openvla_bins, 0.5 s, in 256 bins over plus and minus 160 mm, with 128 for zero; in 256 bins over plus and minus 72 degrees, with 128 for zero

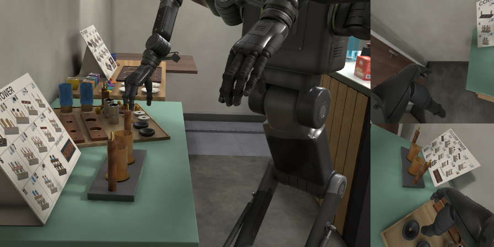R -161 -66 1432, -5 95 31, -63 21 -75, 76, tips 15 1 124, 24 92 125, 7 93 125, -10 40 66, -22 39 60. L 113 -59 775, -5 95 31, 69 -20 70, 96, tips 15 12 123, 21 -106 124, 4 -106 125, -13 -107 122, -28 -104 102. Base. Camera 528, 4 -95 -31

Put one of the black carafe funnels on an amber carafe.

144 165 168 129 117 124 202 128 128 128 128 128 128 128 128 128 128 128 128 128 128 128 128 128 128 128 128 128 255 128 128 128 128 128 128 128 128 128 128 128 128 128 128 128 128 128 128
